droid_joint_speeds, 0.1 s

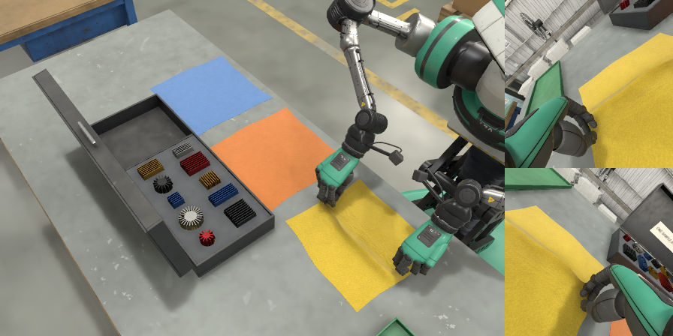R joints -38 138 53 115 68 -57 81, 579 -124 21, 2 0 -100, 100 0 2, 2, tips 16 41 124, 25 57 126, 6 58 125, -10 41 59, -22 41 53. L joints 126 46 -108 114 63 -68 75, 582 116 23, 2 0 -100, -100 0 -2, 2, tips 16 -41 123, 24 -60 126, 7 -57 124, -10 -42 59, -22 -41 53. Torso joints 119. Base. Camera 1171 339 1003, -38 -52 -76, -79 61 -2

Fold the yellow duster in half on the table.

[0.07, 0.00, 0.04, -0.03, 0.14, -0.04, -0.10, 0.50, -0.005, -0.024, 0.000, 0.000, 0.000, 0.000, 0.000, -0.006, -0.011, 0.000, 0.000, 0.000, 0.000, 0.000, 0.000, 0.06, -0.02, 0.09, -0.09, 0.20, -0.08, -0.16, 0.48, -0.003, 0.011, -0.004, 0.000, 0.000, 0.000, -0.010, -0.007, 0.000, 0.000, 0.000, 0.000, 0.000, 0.000, 0.000, 0.000, 0.000, 0.000, 0.00]
